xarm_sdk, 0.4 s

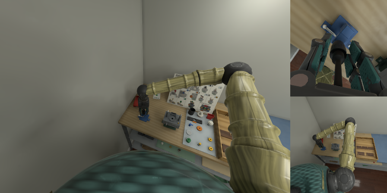R 599 38 988, 0 0 -100, 8 -100 0, 38. Base. Head 3 46. Camera 131 4 1652, 69 3 -72, 5 -100 0
arm.set_servo_cartesian([599.3, 37.8, 987.7, 179.8, 0.0, 4.4])
arm.set_gripper_position(288)
base.move(0.0, 0.0, 0.0)
head.move(2.8, 46.0)

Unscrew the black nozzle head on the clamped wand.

arm.set_servo_cartesian([599.6, 38.4, 988.9, 179.9, -0.1, -24.7])
arm.set_gripper_position(293)
base.move(0.1, 0.0, 0.0)
